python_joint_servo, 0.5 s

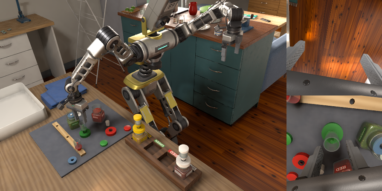R joints 146 33 97 110 47 43 -50, 93 -589 111, 0 -1 -100, -94 -33 0, 46. L joints 128 26 -109 77 -57 98 -133, 475 141 332, 0 0 -100, 0 100 0, 110. Torso joints 331. Base. Camera 1089 -933 894, -66 51 -56, 65 76 -8
right.servo_j([2.549, 0.580, 1.700, 1.923, 0.816, 0.746, -0.875])
right.gripper.move(0.046)
left.servo_j([2.243, 0.460, -1.898, 1.343, -0.994, 1.706, -2.319])
left.gripper.move(0.110)
torso.move(0.331)
base.move(0.000, 0.000, 0.000)

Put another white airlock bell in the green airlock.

right.servo_j([2.660, 0.720, 1.291, 1.897, 0.892, 0.896, -1.440])
right.gripper.move(0.034)
left.servo_j([2.242, 0.461, -1.899, 1.345, -0.994, 1.705, -2.318])
